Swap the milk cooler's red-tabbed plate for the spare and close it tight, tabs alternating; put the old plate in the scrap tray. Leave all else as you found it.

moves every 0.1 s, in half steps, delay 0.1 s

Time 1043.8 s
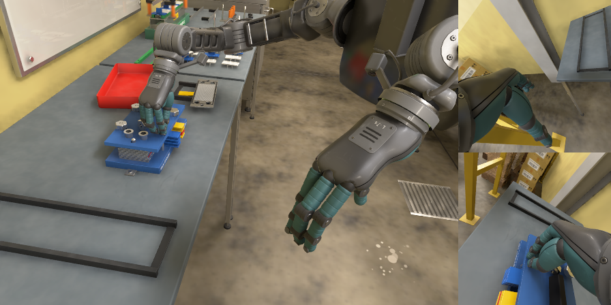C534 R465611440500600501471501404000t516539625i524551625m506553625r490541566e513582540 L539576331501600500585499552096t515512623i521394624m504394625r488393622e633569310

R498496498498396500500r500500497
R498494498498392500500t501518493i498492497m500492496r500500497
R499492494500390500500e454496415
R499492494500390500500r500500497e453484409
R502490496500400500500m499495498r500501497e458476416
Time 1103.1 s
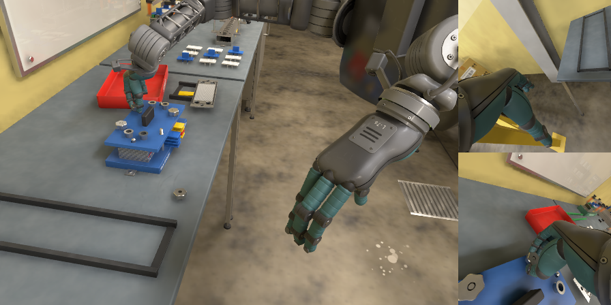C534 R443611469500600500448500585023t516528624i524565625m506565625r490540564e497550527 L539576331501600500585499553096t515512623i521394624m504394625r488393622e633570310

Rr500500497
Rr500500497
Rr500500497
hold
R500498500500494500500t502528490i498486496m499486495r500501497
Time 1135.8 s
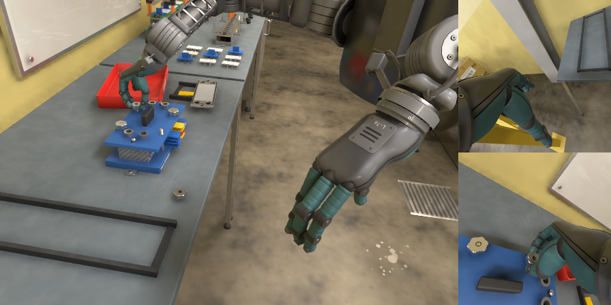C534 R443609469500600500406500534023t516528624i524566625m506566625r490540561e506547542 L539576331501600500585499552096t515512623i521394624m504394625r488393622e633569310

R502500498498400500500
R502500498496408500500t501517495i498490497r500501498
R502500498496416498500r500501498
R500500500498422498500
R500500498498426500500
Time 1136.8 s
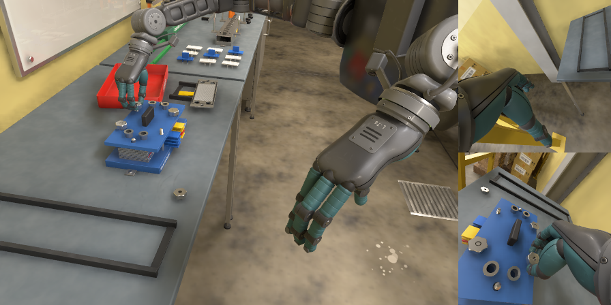C534 R443609469500600500466500406022t514528624i524564625m506565625r490543556e515550552 L539576331501600500585499553096t515512623i521394624m504394625r488393622e633569310

R498494498500404502500
R500498498498398500500
R500498498498412500500
R500498498500452500500
hold
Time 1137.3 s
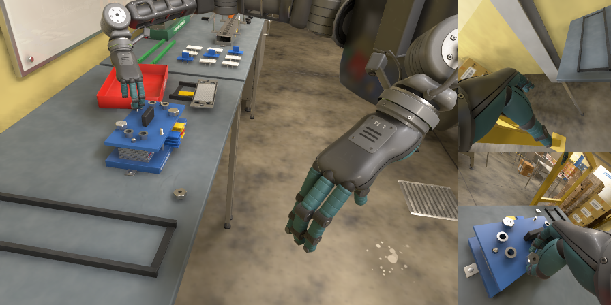C534 R443609469500600499547499412022t515527624i524564625m506565625r490543556e502549537 L539576331501600500585499553096t515512623i521394624m504394625r488393622e633570310

R502500500502498500500
hold
R500500498500500500500
R502488502500504500500
R507464505500510500500e512484519
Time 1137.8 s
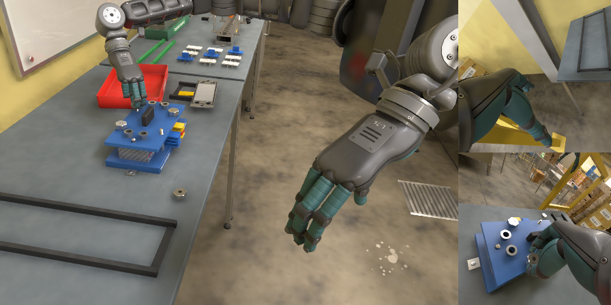C534 R443608469500600500553500415022t515527624i524564625m506565625r490543556e501549535 L539576331501600500585499552096t515512623i521394624m504394625r488393622e633570310

R519452522500526500500
R542464549500550500500
R560484567500568498500
R565494569500576498500
R558500562500578498500e617528589
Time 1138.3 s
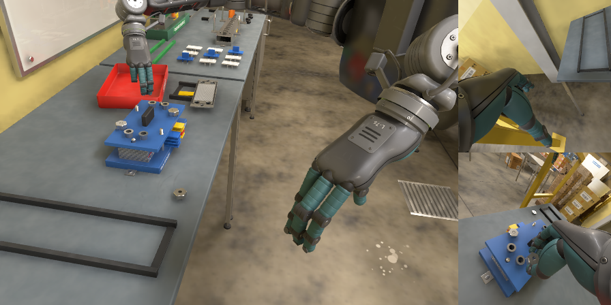C534 R451600478500600500521500402022t514528624i524564625m506565625r490543556e515548552 L539576331501600500585499552096t515512623i521394624m504394625r488393622e634569310

R555508556500578498500e620532574
R553522554500578498500e616528559
R548538551500578498500e610518545
R539556542500578498500e590508530
R528572529500578498500e560494517
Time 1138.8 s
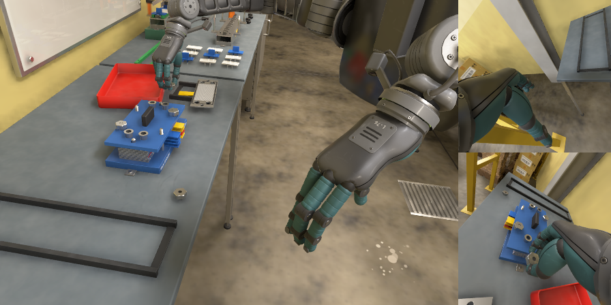C534 R465605493500600500451500413022t514528624i524564625m506565625r490543556e545555571 L539576331501600500585499552096t515512623i521394624m504394625r488393622e633570310

R517582520502570498500e531496508
R509580511502558500500
R502566502500542502500
R500550498500522500500
R498530500t502512497i499495499m500495498
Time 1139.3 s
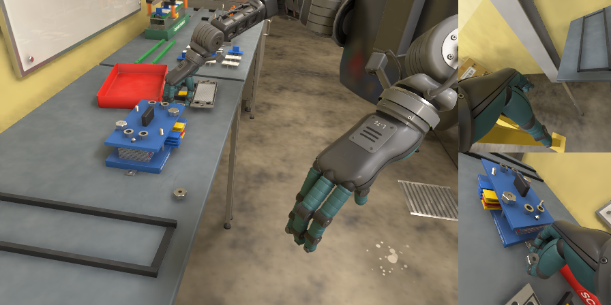C534 R469624498500600500412500453022t514528624i524564625m506565625r490543556e553554573 L539576331501600500585499553096t515512623i521394624m504394625r488393622e633569310

R498514502t500502500i500499500m500499500
Rt500498500i500502500m500502500
Rt500496500i500504500m500504500
Rt500494500i500506500m500506500r500499502
Ri500506500m500506500r500499505
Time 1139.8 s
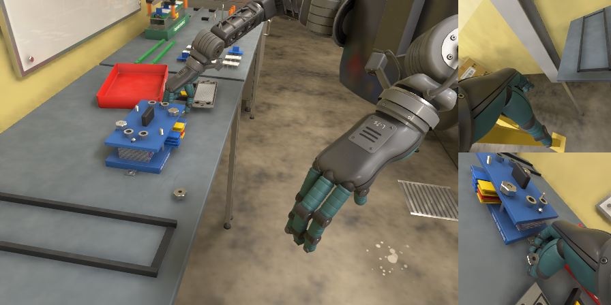C534 R469628498500600500410500456027t514525624i524567625m506567625r490543556e551554573 L539576331501600500585499552096t515512623i521394624m504394625r488393622e633569310

Rr500499505
R500500500r500499506
Rt501500500r500499505
Rr500499504
hold
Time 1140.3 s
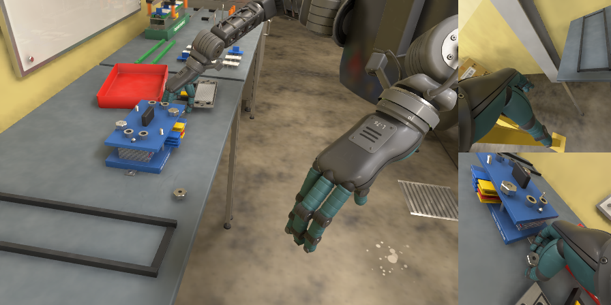C534 R469628498500600500410500456037t514520624i524573625m506573625r490541563e551554573 L539576331501600500585499553096t515512623i521394624m504394625r488393622e633569310

Rr500500501
Rr500500501
R500490500500502500500i500501500
R500464500
R500436498500506502500
R499414494500514500500e512506503
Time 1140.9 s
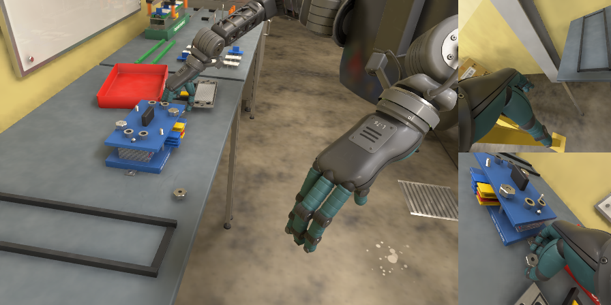C534 R469625498500600500410500457037t515521624i524573625m506573625r490540566e552554573 L539576331501600500585499553096t515512623i521394624m504394625r488393622e633569310

R500404482500520500500e496512497
R499408460502524500500
R499426438502528500500
R498454416500528498500
R498478402500528498500
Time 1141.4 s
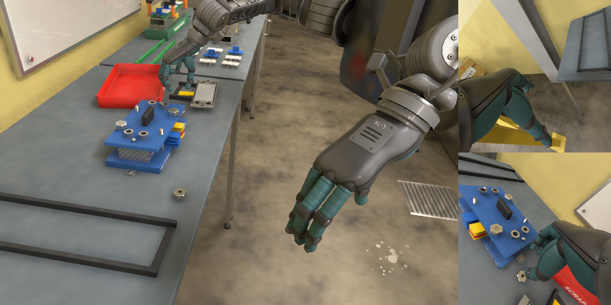C534 R469603490500600500403500475038t515521624i524574625m506573625r490540566e546554571 L539576331501600500585499553096t515512623i521394624m504394625r488393622e633570310

R500498397502528500500
R501516407502524500500
R500540436500516500500
R500554466500510500500
R503548488
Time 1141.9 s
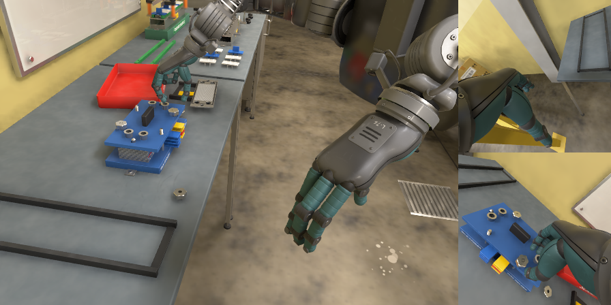C534 R469603466500600500400500496038t515521624i524574625m506573625r490540566e519550556 L539576331501600500585500553096t515512623i521394624m504394625r488393622e633570310

R502530496500502500500
R500514500
hold
hold
hold
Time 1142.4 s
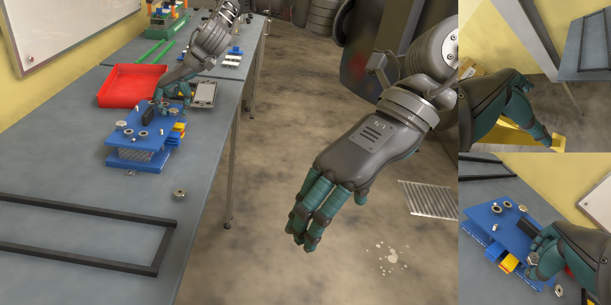C534 R469611465500600500400500499038t515521624i524574625m506573625r490540566e516550554 L539576331501600500585499552096t515512623i521394624m504394625r488393622e633570310

hold
hold
R500498500
R498498500
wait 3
R500500500500498500500
R500500500500496500500t500505500i500496500m500496500
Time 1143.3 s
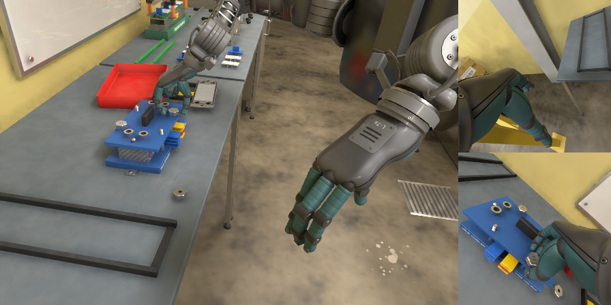C534 R469610465500600500400500499038t515521624i524574625m506573625r490540566e516550554 L539576331501600500585499553096t515512623i521394624m504394625r488393622e633570310

hold
Rt500505500i500496500m500496500
Rt500504500i500496500m500496500
Rt500504500i500496500m500496500
Rt500504500i500496500m500496500
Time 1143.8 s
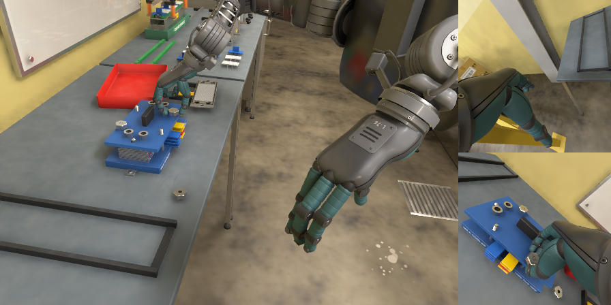C534 R469610465500600500400500497027t515526624i524569625m506568625r490540566e516550554 L539576331501600500585499553096t515512623i521394624m504394625r488393622e633570310

Rt500499500i500496500m500501500
Rt500505498i499499499m500498499
Rt501514496i499495499m500494498r500500497
Rt502521494i499492498m500491497
Rt501516496i499493499m500493498r500500497
R498500500i499493498m500492498r500500497
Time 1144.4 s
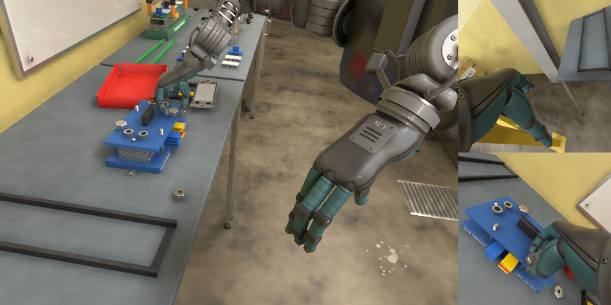C534 R469610465500600500400500497022t515529624i524566625m506566625r490540563e516550554 L539576331501600500585499552096t515512623i521394624m504394625r488393622e633570310

Rt501516496
Rt502517495i499493498m500492497r500500497
Ri499493498r500500497
R500500500500496500500t502522492i498491497m499490496
R500500500500484500500t504533486i498485495m499485493r500501498
R498500500498468500500t504537483i498483494m499483492r500501498
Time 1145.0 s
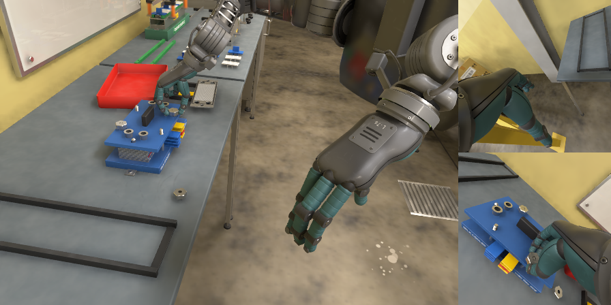C534 R469611465500600500400500496022t515529624i524565625m506566625r490540559e517550554 L539576331501600500585499552096t515512623i521394624m504394625r488393622e633570310

R498500502498448500500t504538482i498481493m500482492
R496498502498432500500t503540481i497480493m500481492r500501498
R496498500498422500500t501542478i496478491m500481491
R498498498498420500500r500501499
R498498496498420502500t493541478i496477491m501485492r500501500
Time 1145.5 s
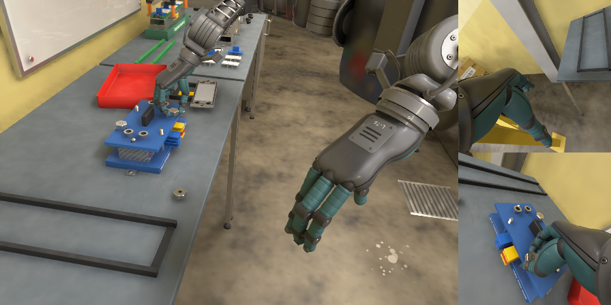C534 R469611466501600500414501449018t525531624i525566625m505561624r490542556e526551561 L539576332501600500585499552096t515512623i521394624m504394625r488393622e633570310

R497498494496422502500t490539479i496476491
R496496498498424502500t488538480i496478492m501483492
R494496503500422502500i497482493m499481491
R487496510500422502500t494534481i497485494m498479491
R488496514500424502500t495523486i498485494m498481491
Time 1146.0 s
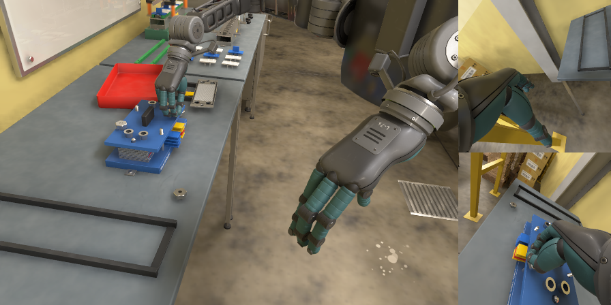C534 R470611463500600499468499405000t527549618i522556623m507560623r490543556e525551561 L540576331501600500585499553096t515512623i521394624m504394625r488393622e633570310

R489496511500438502500m499482491
R489496511500468500500t493521487i497482492m501482491
R490496513502490500500i497481492
Rt493521487i496480492m502484492
Rt493521486
